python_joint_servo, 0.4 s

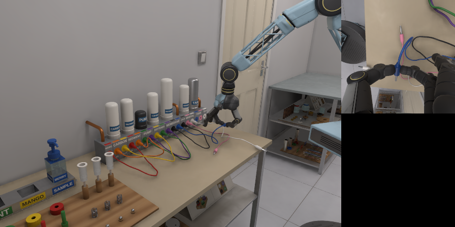R joints -69 30 -10 106 -1 44 22, 390 546 930, 9 -5 -99, 77 63 4, 7, tips 0 -18 156, 30 95 176, 0 13 159, -30 94 176. Torso joints 450. Base. Camera -698 1156 1415, 91 -27 -33, -29 -96 0
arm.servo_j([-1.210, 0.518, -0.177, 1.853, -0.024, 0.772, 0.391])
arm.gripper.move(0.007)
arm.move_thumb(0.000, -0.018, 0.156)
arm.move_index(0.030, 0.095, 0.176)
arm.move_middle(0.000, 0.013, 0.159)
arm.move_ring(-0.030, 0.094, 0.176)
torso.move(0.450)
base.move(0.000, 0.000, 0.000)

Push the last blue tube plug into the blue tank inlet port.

arm.servo_j([-0.964, 0.464, -0.012, 1.920, -0.090, 0.652, -0.233])
arm.gripper.move(0.000)
arm.move_thumb(0.000, 0.003, 0.142)
arm.move_middle(0.000, -0.020, 0.134)
